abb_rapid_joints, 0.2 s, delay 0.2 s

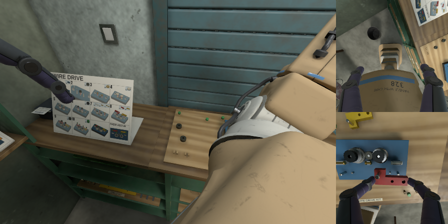R joints 19 141 -109 109 -6 28 -125, -77 -643 115, -1 -1 -100, -95 -30 1, 70, tips 0 -45 146, 0 42 147. L joints 166 -19 -131 63 -2 93 -40, 280 -45 437, 0 0 -100, 0 -100 0, 126, tips 0 75 146, 0 -74 147. Torso joints 514. Base. Head -54 40. Camera 67 -72 543, 44 -62 -65, -81 -58 0
T_ROB_R: MoveAbsJ [18.9,140.8,-109.5,108.7,-5.9,28.2,-125.4], vmax, fine, tool0;
T_ROB_R: g_MoveTo 69.9;
T_ROB_R: Set_thumb [0.0,-45.0,146.1];
T_ROB_R: Set_index [0.0,41.5,146.5];
T_ROB_L: MoveAbsJ [165.8,-18.7,-130.6,63.3,-1.6,92.8,-39.7], vmax, fine, tool0;
T_ROB_L: g_MoveTo 126.1;
T_ROB_L: Set_thumb [0.0,74.6,146.0];
T_ROB_L: Set_index [0.0,-74.0,146.6];
Set_torso [513.8];
Set_base [0.0,0.0,0.0];
Set_head [-54.3,40.1];

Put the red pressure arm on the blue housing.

T_ROB_R: MoveAbsJ [20.1,137.4,-110.2,109.8,-5.2,24.1,-126.4], vmax, fine, tool0;
T_ROB_R: g_MoveTo 55.3;
T_ROB_R: Set_thumb [0.0,-26.2,144.2];
T_ROB_R: Set_index [0.0,14.6,141.6];
T_ROB_L: MoveAbsJ [165.7,-18.6,-130.6,63.4,-1.6,92.7,-39.7], vmax, fine, tool0;
Set_base [0.1,0.1,0.0];
